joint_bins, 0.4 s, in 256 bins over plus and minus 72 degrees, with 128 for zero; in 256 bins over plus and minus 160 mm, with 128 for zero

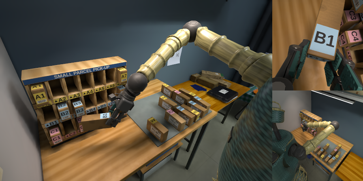R joints 107 27 65 121 -113 -46 56, 653 109 186, 34 40 -85, 76 -65 -1, 42. Torso joints 705. Base. Camera 272 433 649, 51 -69 -51, -79 -61 4

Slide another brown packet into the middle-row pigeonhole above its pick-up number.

125 102 136 116 122 97 181 87 128 128 128 128
